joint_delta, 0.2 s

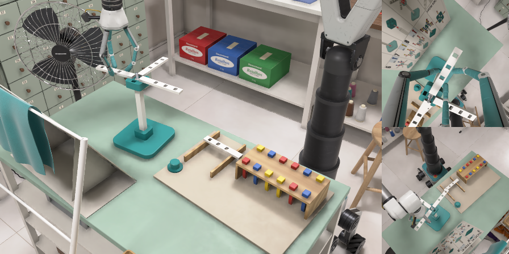R joints 109 52 -121 63 -74 79 -10, 637 -425 257, 5 -3 -100, -96 -29 -4, 42, tips 0 -27 200, 23 15 200, -24 15 199. Torso joints 516. Base. Camera 1234 598 907, -52 -60 -61, -74 67 -2

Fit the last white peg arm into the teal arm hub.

R526500506506499529505499t500500499i500499499m501499500 B500500500
